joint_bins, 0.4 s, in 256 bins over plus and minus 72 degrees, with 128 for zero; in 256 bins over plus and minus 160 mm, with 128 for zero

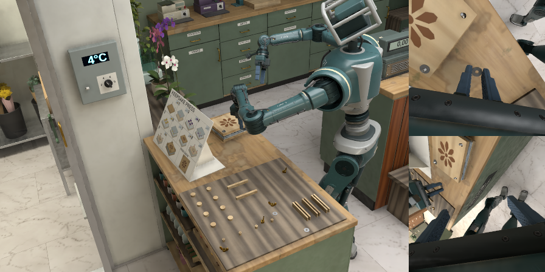R joints 92 34 -95 74 -54 74 -159, 526 -93 1069, -16 55 -82, 19 -80 -57, 110. L joints 66 46 -74 100 78 -89 144, 457 202 952, -3 -7 -100, -100 -5 4, 19. Torso joints 474. Base. Camera -448 1700 2034, 52 -67 -54, -82 -57 -9

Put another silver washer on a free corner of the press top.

128 128 128 128 128 128 128 255 137 100 122 106 122 124 135 34 128 128 128 128
